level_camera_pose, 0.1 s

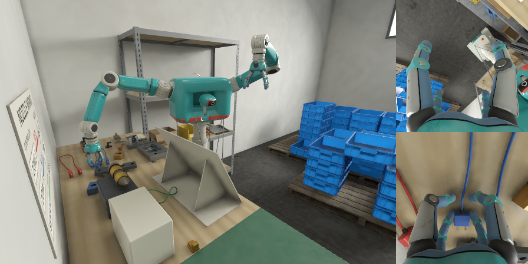R -593 494 987, -3 100 6, 98 4 -21, 41, tips 0 -25 123, 25 0 123, 0 29 125, -29 0 125. L 307 77 1026, 0 100 0, -92 0 -38, 126, tips 0 73 123, 73 0 123, 0 -73 123, -73 0 123. Base. Camera 510, 0 30 95, 100 1 0
R352623497497600506598504479041t500500500i500500500m500500500r500500500 L577519507500600500408500462126t500500500i500500500m500500500r500500500 B500500500

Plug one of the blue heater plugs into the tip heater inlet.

R352619497497600506598504479026m500486495r514500495
